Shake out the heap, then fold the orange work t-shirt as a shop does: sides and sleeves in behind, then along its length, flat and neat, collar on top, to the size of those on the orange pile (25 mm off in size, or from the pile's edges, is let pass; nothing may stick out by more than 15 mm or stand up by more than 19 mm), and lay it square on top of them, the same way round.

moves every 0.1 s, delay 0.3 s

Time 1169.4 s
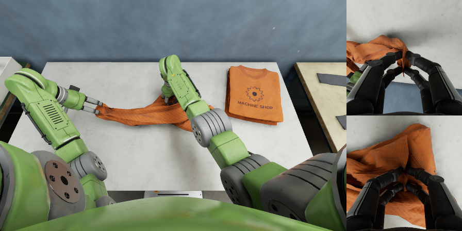C564 R497683363501600500585500553001t519493647i518510647m482509647r482491647e527609292 L416651333537591521411527537000t519508648i518492649m482490648r482506648e437618261 E500563

Rt500505498i500495498
R501498499t500511495i500486494m500487494r500513494
R500490500t500517492i500477489m500479489r500521489
R500482501t500521489i500471485m500473484r500527484
R499477501
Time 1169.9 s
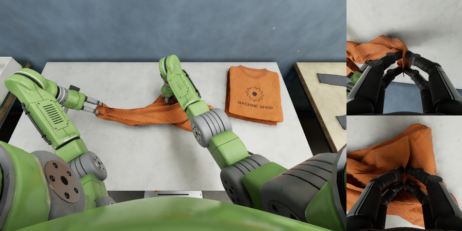C564 R497683362501600500585500553000t519494648i518510648m482508649r482492649e527610292 L416651333537591521411527537000t519508648i518492649m482490648r482506648e437618261 E500563

R499477501
R499477502
R499479502
R500486501
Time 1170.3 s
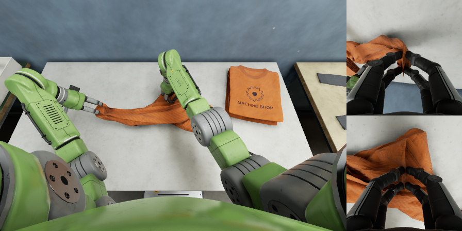C564 R496675363501600500585500553000t519495648i518510648m482508648r482492648e527607292 L416651333537591521411527537000t519508648i518492649m482490648r482506648e437618261 E500563

Re500493501 Le499501501
R501498499
hold
hold
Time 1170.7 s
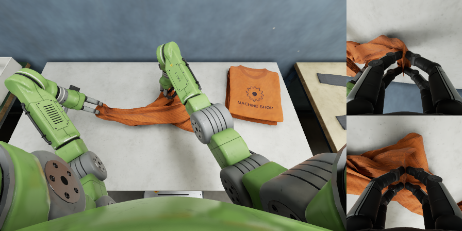C564 R496669364501600500585500553000t519495648i518510648m482508648r482492648e527604293 L416651333537591521411527537000t519508648i518492649m482490648r482506648e437618261 E500563

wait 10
R503493498501507501500 L502497500
R505487498502515502500 L503494501501500500500
R506483497503518502500 L504493501502500500500
R506484497502518501500 L505493501502500500500
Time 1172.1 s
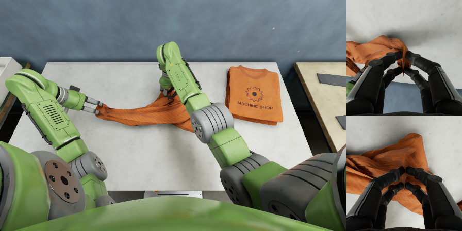C564 R496669364501600500585500553000t519495648i518510648m482508648r482492648e527603293 L416651333537591521411527537000t519508648i518492649m482490648r482506648e437619261 E500563

R506484497502519501500 L505493502502500500500
R505484497502519501500 L504493502
R505484498502519501500 L503493502502499500500
R506485497502518501500 L503493502
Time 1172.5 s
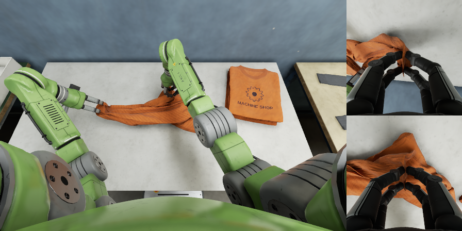C564 R497663364499600503595500532000t519495648i518510648m482508648r482492648e529604290 L417649334537590523411527537000t519508648i518492649m482490648r482506648e437618261 E500563

R506484497502518501500 L504493502502500500500
R506484497502518501500 L504493501502500500500
R506484497502519502500 L504493501
R506484498502519502500 L504493502502500500500
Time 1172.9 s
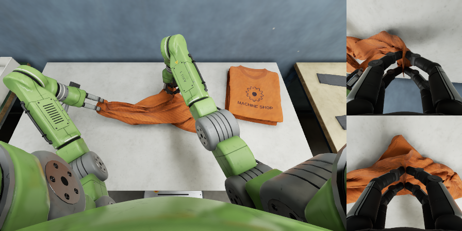C564 R499657363498600507600501505000t518495648i518510648m482507648r482492648e530604288 L418646335537590525411526537000t519508648i518492649m482490648r482506648e437619261 E500563

R505484498502519501500 L504493502
R505484498502518501500 L504493502502499500500
R506484497502518501500 L504492502
R507485496502518502500 L504492502502500500500
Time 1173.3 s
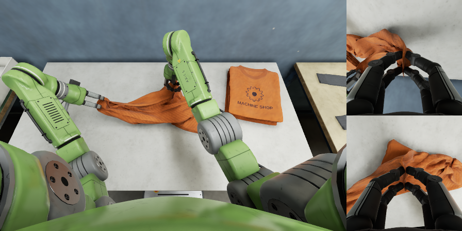C564 R501650362498599510598504478000t518495648i518510648m482507648r482492648e531604286 L420644337537589528411525538000t519508648i518492649m482490648r482506648e437619261 E500563

R508485496502518503500 L505490502
R509485496502518505500 L506489502502500500500
R510486496502518507500 L506488502503500500500
R510487495502517507500 L506488502503500500500
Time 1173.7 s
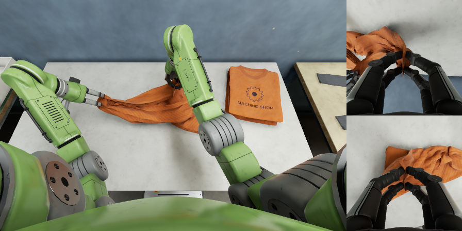C564 R504644362499599514588507454000t518495648i518510648m482507648r482492648e532604284 L421641338536588530411524538000t519508648i518492649m482490648r482506648e438619261 E500563

R511486495502517507500 L506487502503500500500
R511486495502517507500 L506487503503500500500
R510486496502517507500 L506487503
R510487496502517507500 L506487503502500500500
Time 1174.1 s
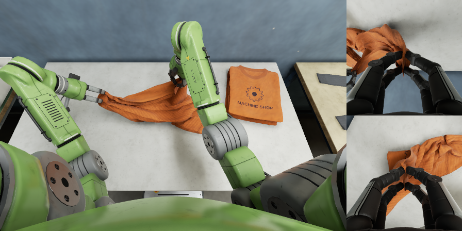C564 R507638361495598518573516433000t518495648i518510648m482507648r482492648e535605282 L423637340536587533411523539000t519508648i518492649m482490648r482506648e438618262 E500563

R510487495502517507500 L506487503503500500500
R510486495502518506500 L506488502503500500500
R511486495502518506500 L506487502503500500500
R510486495503517507500 L506487502503500499500
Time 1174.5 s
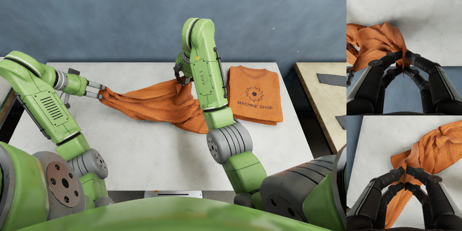C564 R511633359490597523552525418000t518495648i518510648m482507648r482492648e538607279 L425631341536586536411521539000t519508648i518492649m482490648r482506648e438617263 E500563

R510487495503517507500 L506487503503500499500
R510487495502517507500 L506487503
R510486496502517507500 L506487503502501500500
R510486495502517507500 L506488502503501500500
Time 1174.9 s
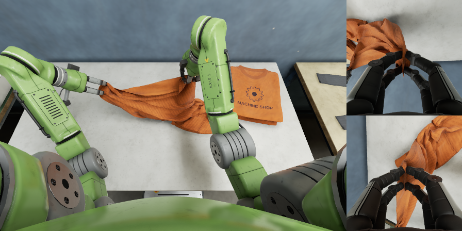C564 R515627358487595529527532409000t518495648i518510648m482507648r482492648e540608276 L427626343537584540411520540000t519508648i518492649m482490648r482506648e438617264 E500563

R510486495502517507500 L505487502503500500500
R511485495502517507500 L505486502503500500500
R512485496501515508500 L505485502503500500500
R513484496501513510500 L505484502504500501500
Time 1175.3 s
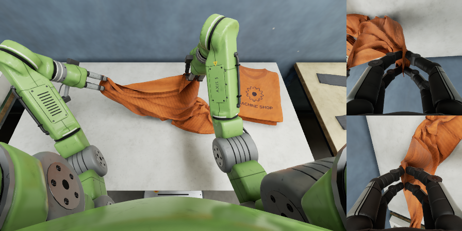C564 R518621356485592536500536407000t518495648i518510648m482507648r482492648e542610274 L430622345537583542411519542000t519508648i518492649m482490648r482506648e437616265 E500563

R514483496501512511500 L505483501505500501500
R515483496501511511500 L505482501505501501500
R514483496501511511500 L505482501505501500500
R514483496501511511500 L504482501505501501500
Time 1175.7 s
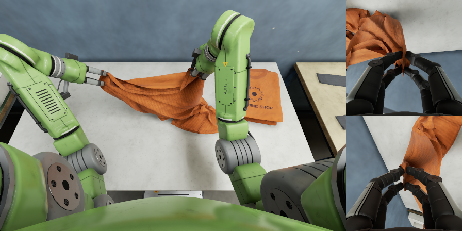C564 R523615355483589541475537410000t518495648i518510648m482507648r482492648e544611273 L432616346537581546411517542000t519508648i518492649m482490648r482506648e437615267 E500563

R514483496501511511500 L504482501505500501500
R514482495501511511500 L504482501505500501500
R514482496501512511500 L504482501505501500500
R514482496501511511500 L504482501505501500500
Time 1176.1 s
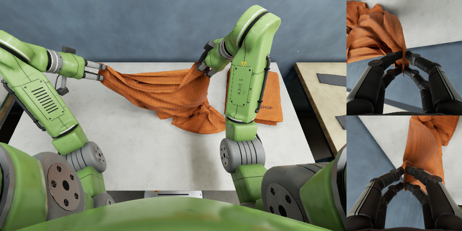C564 R529608354476585546455532417000t518495648i518510648m482507648r482492648e547611273 L433609347536578551411513544000t519508648i518492649m482490648r482506648e436614268 E500563

R514483496501511511500 L504482501505500501500
R514483496501511511500 L504482501504500501500
R514483496501512511500 L504482501504501501500
R514482495501512511500 L505482501505501501500
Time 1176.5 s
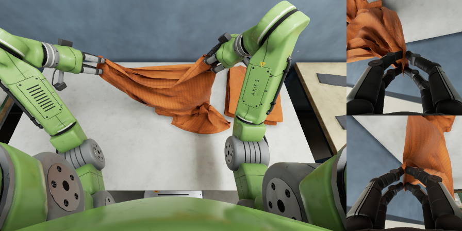C564 R534601353470580552438525426000t518495648i518510648m482507648r482492648e550612274 L435601348536574556411509545000t519508648i518492649m482490648r482506648e436613270 E500563

R514483495501511511500 L505482501505500501500
R514483496501511511500 L504483501505500500500
R513483496501511511500 L504482501505501500500
R512484496501511510500 L503484501505501501500
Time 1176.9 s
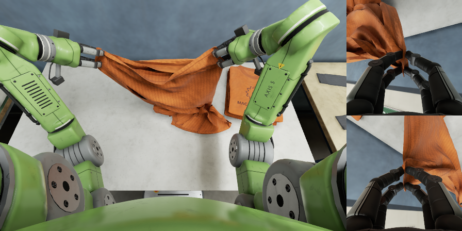C564 R540594352467574558423515438000t518495648i518510648m482507648r482492648e554612275 L436594350535571561412505546000t519508648i518492649m482490648r482506648e435612272 E500563

R508489497500507507500 L502489500
hold
R501499498500500500500
hold
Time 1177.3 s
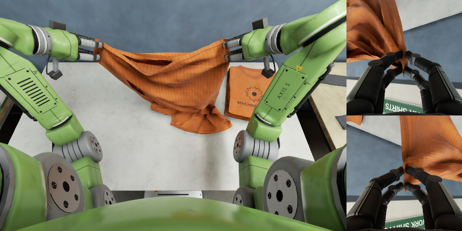C564 R545587351465568565413502451000t518495648i518510648m482507648r482492648e558613277 L438587351535567565412501547000t519508648i518492649m482490648r482506648e434611274 E500563

hold
hold
R500499499
L499500498
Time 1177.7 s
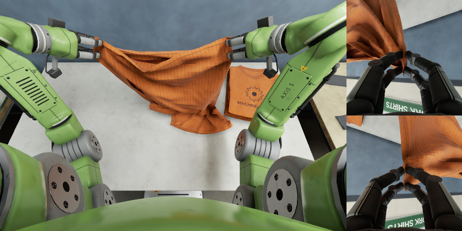C564 R546586351465567565412500453000t518495648i518510648m482507648r482492648e559613278 L438586351535567566412500547000t519508648i518492649m482490648r482506648e434610275 E500563

R500499499
hold
hold
hold
hold
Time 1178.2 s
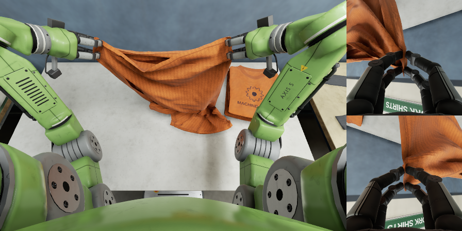C564 R546585351465567565412500453000t518495648i518510648m482507648r482492648e559613278 L438586351535567566412500547000t519508648i518492649m482490648r482506648e434610275 E500563

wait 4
B497501500
B491502500
B482504500
B474506500
B466508499
B458509499
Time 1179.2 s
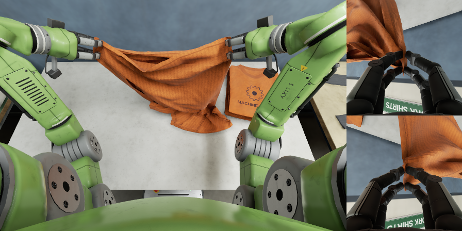C564 R546586350465568565412500453000t518495648i518510648m482507648r482492648e558613277 L438586350535567565412500547000t519508648i518492649m482490648r482506648e434610274 E500563

R499498497 B451511499
B446513499
B442514499
B437514499
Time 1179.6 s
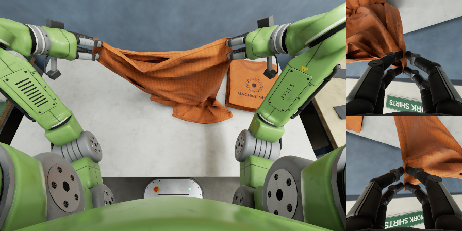C564 R546585350465567565412500453000t518495648i518510648m482507648r482492648e559613279 L438586350535567566412500547000t519508648i518492649m482490648r482506648e434610276 E500563

B433515499
B430516499
B429517499
B428516499
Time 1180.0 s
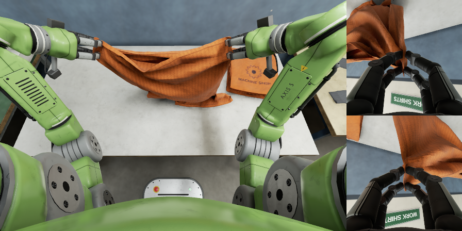C564 R546586350465567565412500453000t518495648i518510648m482507648r482492648e559613280 L438586350535567566412500547000t519508648i518492649m482490648r482506648e434610277 E500563

B428516499
B429516499
B432516499
B435515499
